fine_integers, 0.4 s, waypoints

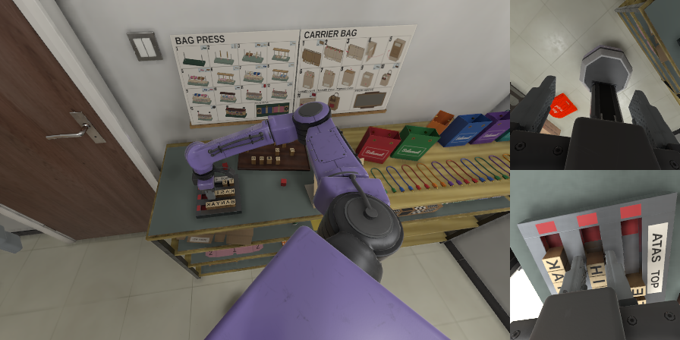R 501 -228 57, 0 0 -100, 78 -63 0, 27. L 427 176 406, 0 0 -100, 0 -100 0, 94. Head -46 51. Camera 103 -55 691, 44 -45 -78, -72 -69 0
50116,-22775,5717,-28322,-13572,-50,2683,42734,17616,40596,31415,11,-1,9400,-8068,8903

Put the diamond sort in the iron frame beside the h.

49354,-28723,9371,-30209,-8361,-16,2683,42691,17692,40598,31415,57,1,9400,-8060,8902
